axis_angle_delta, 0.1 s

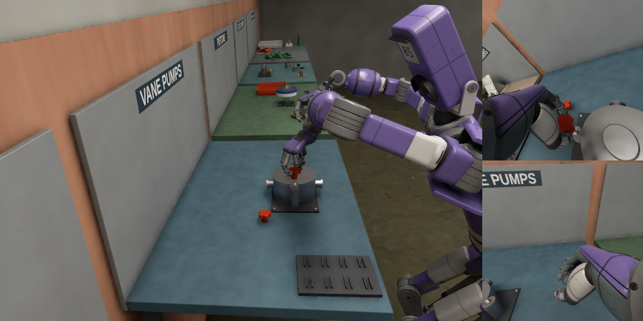R 573 -385 193, 11 57 -82, 98 -18 1, 14, tips 15 32 124, 23 61 125, 7 61 125, -10 41 66. L 534 12 149, 1 0 -100, -63 -77 0, 33, tips 15 -23 124, 24 -71 125, 6 -72 125, -10 -43 56. Base. Camera 326 1105 698, 31 -85 -42, -95 -31 -6

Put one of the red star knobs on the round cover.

right position: 0.0 0.0 0.0; gripper: 1.4; thumb: 0.0 0.0 0.0; index: 0.0 0.0 0.0; middle: 0.0 0.1 0.0; ring: 0.0 0.0 0.0
left position: 0.0 0.0 -0.1; rotation: -0.47 -0.82 -0.31 0.1; gripper: 1.9; thumb: 0.2 -2.0 -0.5; index: -0.1 1.0 -0.2; middle: 0.0 1.0 -0.3; ring: 0.0 0.1 0.1
base: 0.0 0.0 0.0
